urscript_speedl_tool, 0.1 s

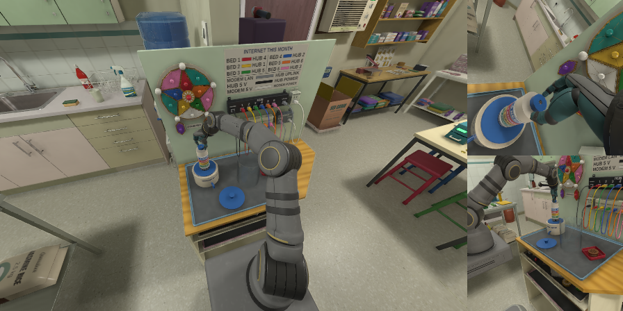R -161 503 591, -2 100 3, -80 -4 60, 24, tips 12 14 105, 13 65 106, 5 37 62. Base. Head -18 44. Camera 766, 0 69 72, 100 0 0

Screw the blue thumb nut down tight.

speedl(in_tool([0.012, 0.018, 0.020, 0.19, 0.02, -1.26]), a=5)
rq_move(201)
set_thumb([0.001, 0.018, 0.000])
set_index([0.000, -0.017, 0.000])
set_middle([0.000, 0.000, 0.000])
set_base([0.000, 0.000, 0.00])
set_head([0.00, 0.00])
